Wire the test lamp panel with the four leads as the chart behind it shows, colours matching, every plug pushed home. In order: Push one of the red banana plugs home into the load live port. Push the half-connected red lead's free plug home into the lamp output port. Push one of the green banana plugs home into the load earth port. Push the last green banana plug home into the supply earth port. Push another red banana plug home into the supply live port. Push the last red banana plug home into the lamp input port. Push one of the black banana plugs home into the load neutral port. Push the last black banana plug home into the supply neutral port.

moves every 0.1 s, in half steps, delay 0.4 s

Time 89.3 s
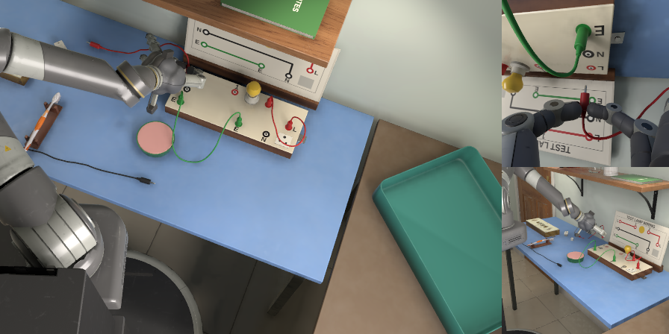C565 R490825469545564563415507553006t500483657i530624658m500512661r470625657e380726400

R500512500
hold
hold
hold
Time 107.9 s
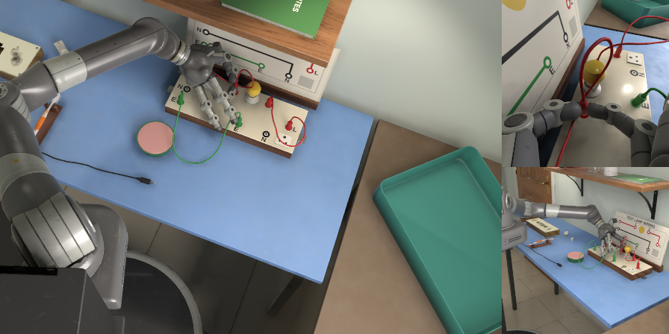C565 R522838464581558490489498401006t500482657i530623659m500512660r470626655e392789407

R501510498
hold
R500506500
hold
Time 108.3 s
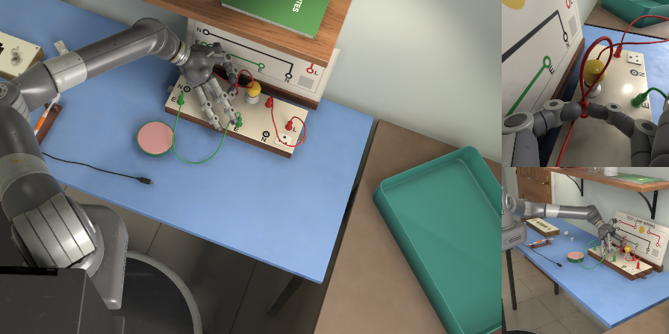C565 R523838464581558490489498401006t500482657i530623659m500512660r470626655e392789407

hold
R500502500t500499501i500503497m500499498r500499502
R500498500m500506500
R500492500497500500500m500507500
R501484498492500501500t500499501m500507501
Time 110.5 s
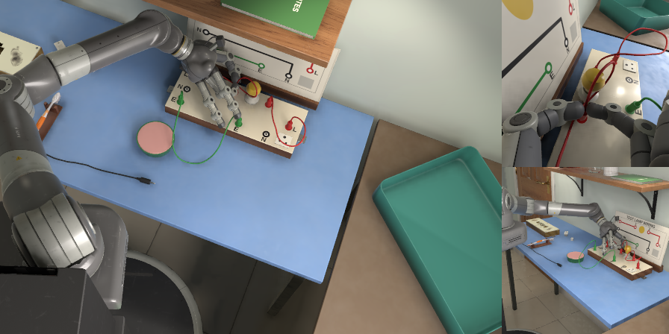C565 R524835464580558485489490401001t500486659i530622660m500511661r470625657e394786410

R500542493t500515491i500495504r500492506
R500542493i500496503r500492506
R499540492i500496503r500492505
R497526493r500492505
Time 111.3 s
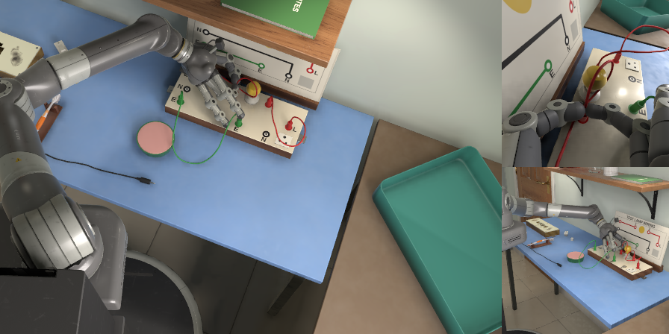C565 R524837464581557487490491401000t500487657i530610669m500510659r470609669e394788409

hold
hold
R498502499t500509494i500504497m500487491r500506496
Rt500496498i500511491m500504498r500518488
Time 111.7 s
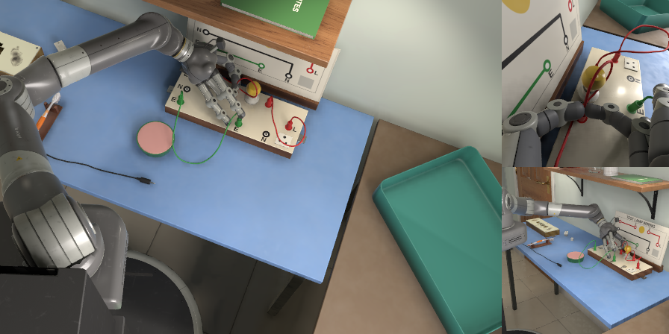C565 R524837464580558485489490401000t500487658i530608670m500508659r470600674e394787410

R493498500t500487501i500511491m500516500r500518488
R482484502t500485502i500512491m500518501r500518487
R466464503t500488501i500509493m500514502r500513490
R446450494t500494500m500506501r500508494
R428446484499498502500t500499499
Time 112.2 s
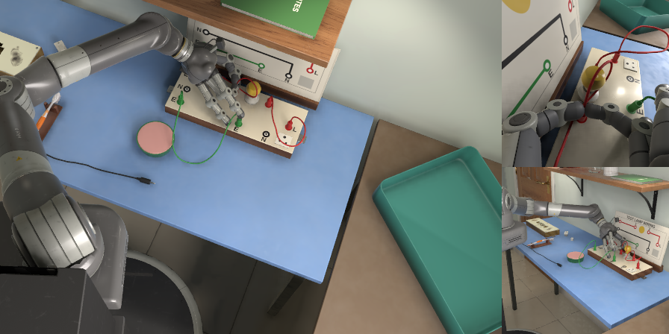C565 R524837464581557485489490401000t500486658i530612668m500509659r470605671e394787410

R419452472498492503500
R414462462497486508500
R414474452496482512500e415454433
R419484445495478514500
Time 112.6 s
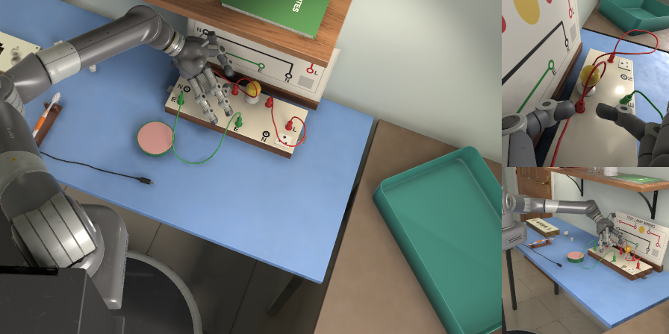C565 R516830464580558485489490401030t500472658i530625657m500525660r470624657e388783407

R422496440496478517500
R423506436497480518500
R426516435497484518500
R428526435497488518500
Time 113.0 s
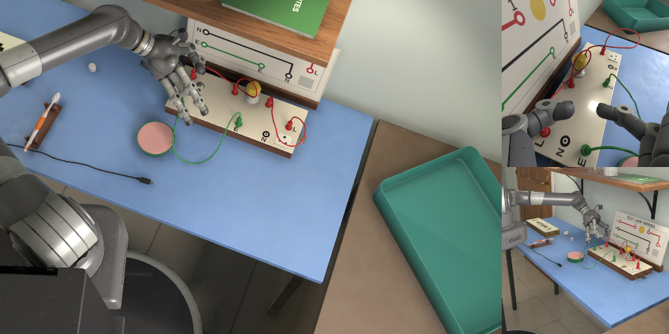C565 R497821456578562493501488401030t500473658i530625657m500526660r470625657e370773395

R436538435500494514500
R444546441500498510500
R461546458498500506500
R478542475498500503500
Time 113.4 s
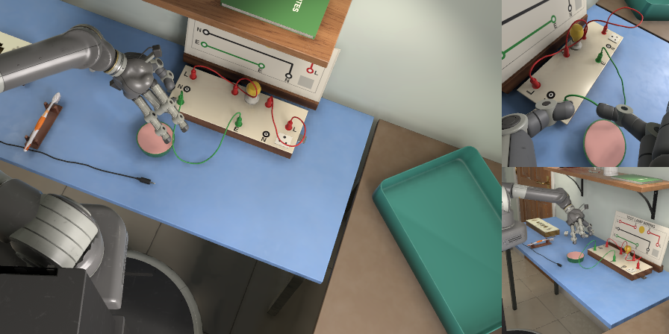C565 R480822443570571505519488402030t500473658i530625657m500526660r470625657e355759379

R494526488
R498508496
hold
R502500501
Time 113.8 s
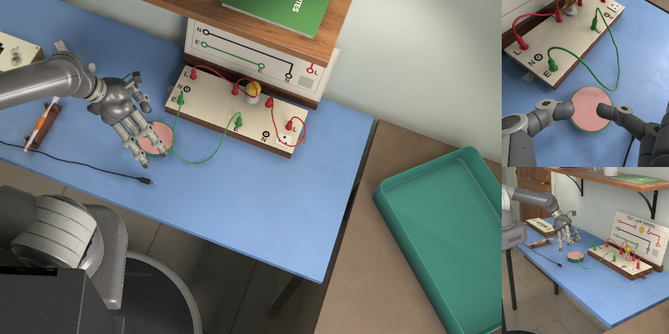C565 R467832430564577507523490403030t500473658i530625657m500526660r470625657e348757365

hold
hold
B496500500
B484500500
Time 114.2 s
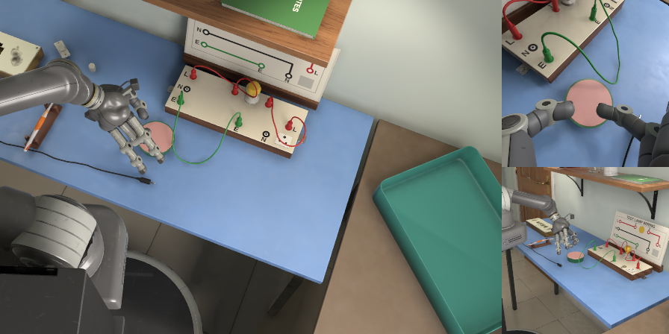C565 R466835429563577507523490403030t500473658i530625657m500526660r470625657e347758364

B469500500
B457500500
B450500500
B450500500
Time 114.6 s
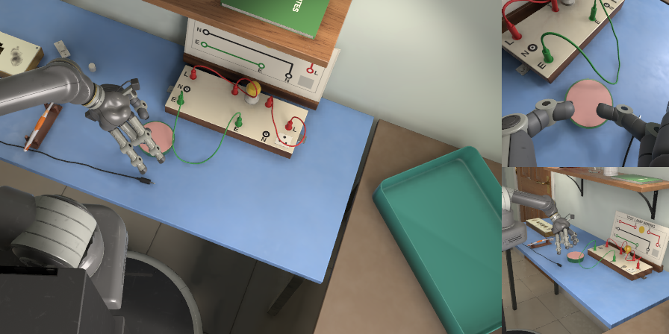C565 R466835429563577507523489403030t500473658i530625657m500526660r470625657e348758364

B456500500
B467500500
B483500500
hold
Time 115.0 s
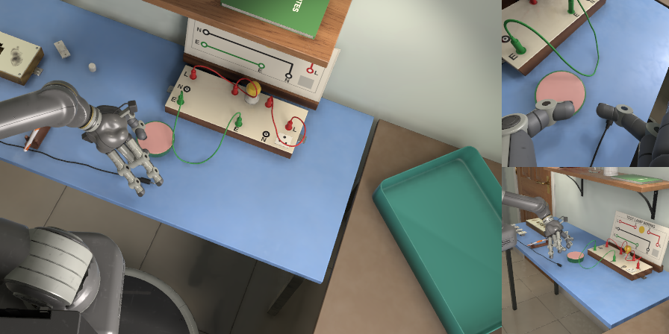C565 R466835411563577507523489403030t500473658i530625657m500526660r470625657e348758346

hold
hold
hold
hold
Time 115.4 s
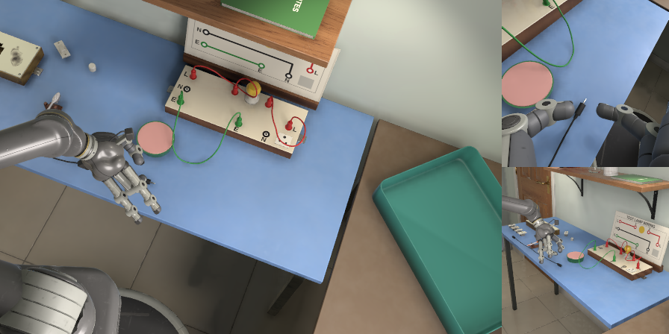C565 R466835396563577507523490403030t500473658i530625657m500526660r470625657e348758331

R500502500
R500512500
R500524500
R500536500
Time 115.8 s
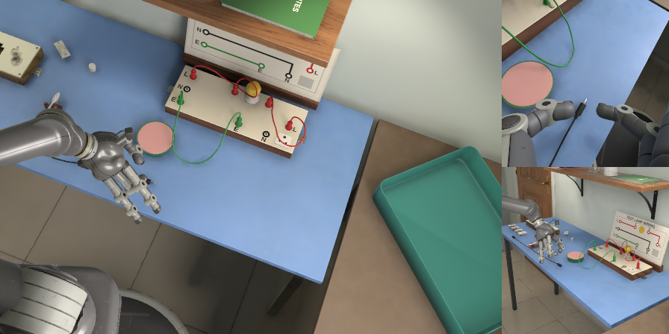C565 R466835396563577507523489403030t500473658i530625657m500526660r470625657e348758332

R500544500502498501500
R500546500
R500542500
R500534500
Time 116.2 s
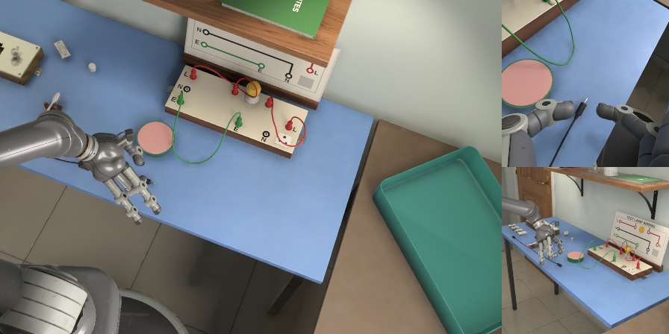C565 R466838396563577507523489403030t500473658i530625657m500526660r470625657e348760332

R501526498
R500520500
R499512502
R500506500
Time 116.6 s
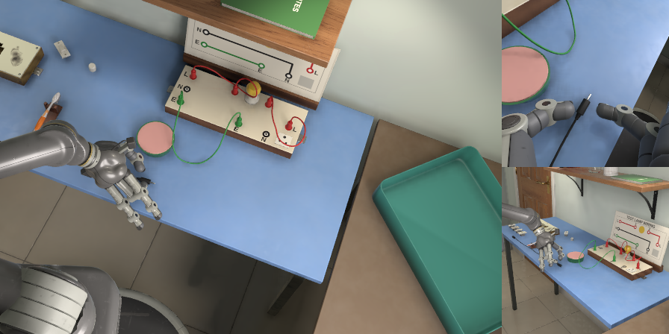C565 R466848396563577508524490403030t500473658i530625657m500526660r470625657e348766332

hold
hold
R501506498t500505500m500495500
R501510498
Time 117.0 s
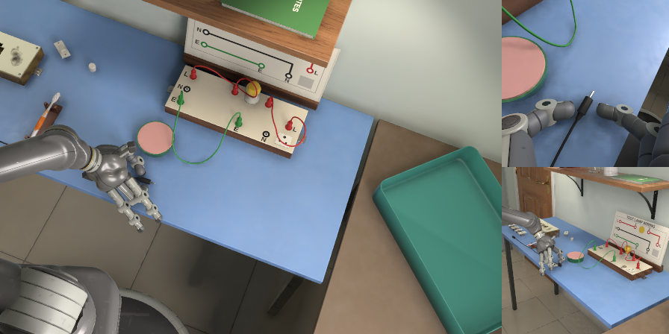C565 R466852397563577508524490403029t500473657i530625657m500526660r470625657e349768333

Rt500504501m500495500
Rm500495500
Rt500502501m500495500
Rt500497501m500495500
Rt500497501m500495500
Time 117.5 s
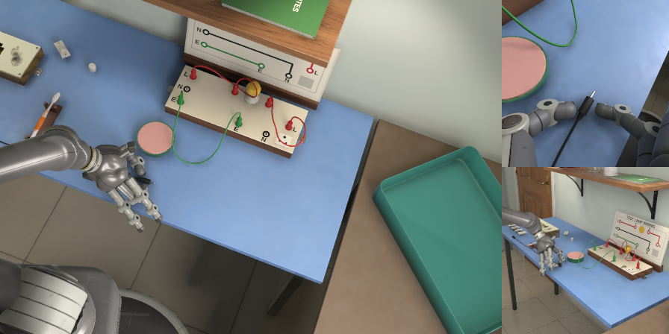C565 R466852397563577509524491403024t500475657i530625657m500523660r470625657e349769333

Rm500495500
Rm500495500
Rm500495500
Rm500495500
